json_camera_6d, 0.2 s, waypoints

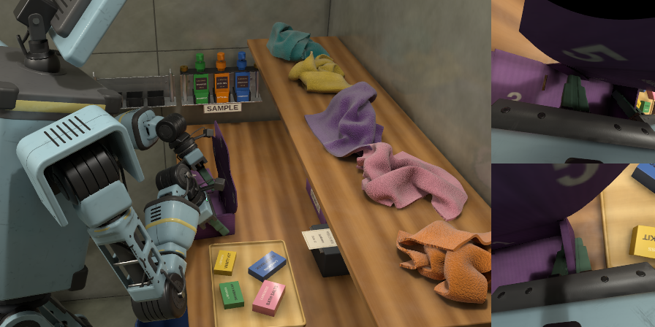R -60 175 1503, 56 64 53, 23 49 -84, 9. L -95 66 1640, 56 81 16, 22 4 -97, 0. Base. Camera 937, 1 -86 -51
{"right": {"position": [-0.060, 0.175, 1.503], "rotation": [0.798, -0.590, -0.125, 0.232, 0.491, -0.839], "gripper": 0.009}, "left": {"position": [-0.095, 0.066, 1.640], "rotation": [0.797, -0.583, 0.160, 0.223, 0.037, -0.974], "gripper": 0.000}, "base": [0.000, 0.000, 0.000]}

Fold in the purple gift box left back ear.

{"right": {"position": [-0.057, 0.180, 1.504], "rotation": [0.785, -0.604, -0.137, 0.224, 0.483, -0.846], "gripper": 0.000}, "left": {"position": [-0.093, 0.066, 1.640], "rotation": [0.798, -0.581, 0.159, 0.222, 0.039, -0.974], "gripper": 0.002}, "base": [0.000, 0.000, 0.000]}
